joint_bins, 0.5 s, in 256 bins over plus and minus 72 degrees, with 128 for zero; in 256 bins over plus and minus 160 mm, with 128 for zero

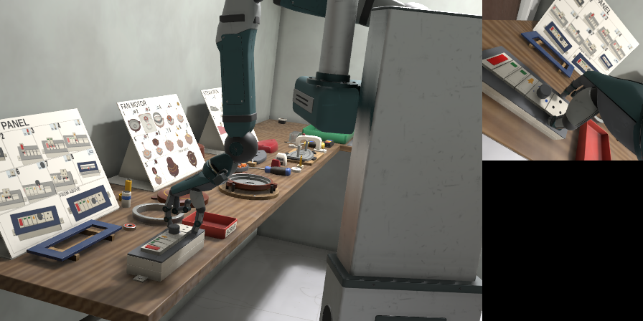R joints -67 70 118 -46 3, 215 408 61, -2 3 -100, 43 90 2, 31, tips 16 15 124, 16 78 125, 6 44 64. Torso joints 860. Base. Camera -1019 438 504, 97 -12 -22, -10 -99 10

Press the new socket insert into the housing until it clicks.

128 124 131 131 127 94 128 128 128 128 128 128 128 128 134 128 128 128 128
